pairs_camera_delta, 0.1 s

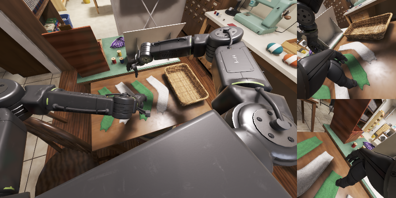R -102 -167 646, -10 59 80, -70 -62 36, 64, tips 13 3 105, 18 79 105, 3 79 105, -10 78 102, -24 81 89. L -27 39 524, 14 53 84, -22 84 -50, 62, tips 13 -4 105, 18 -78 105, 3 -79 105, -10 -78 102, -23 -80 89. Base. Head -25 59. Camera 606, 0 -51 -86

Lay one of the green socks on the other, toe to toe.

R: position x=+1 y=+4 z=+6 rotation rx=+0.2 ry=+0.0 rz=+0.0 grip=-6 thumb thumb_x=+0 thumb_y=+3 thumb_z=+0 index index_x=+0 index_y=-4 index_z=+0 middle middle_x=+0 middle_y=-5 middle_z=+0 ring ring_x=+0 ring_y=-4 ring_z=+0 little little_x=+1 little_y=-7 little_z=+3 | L: position x=+1 y=+3 z=+6 rotation rx=+0.4 ry=-0.4 rz=+0.3 grip=-6 thumb thumb_x=+0 thumb_y=-4 thumb_z=+0 index index_x=+0 index_y=+4 index_z=+0 middle middle_x=+0 middle_y=+4 middle_z=+0 ring ring_x=+0 ring_y=+4 ring_z=+0 little little_x=+0 little_y=+5 little_z=+2 | base forward=+0 left=+0 turn_left=+0.0 | head pan=+0.1 tilt=+0.0
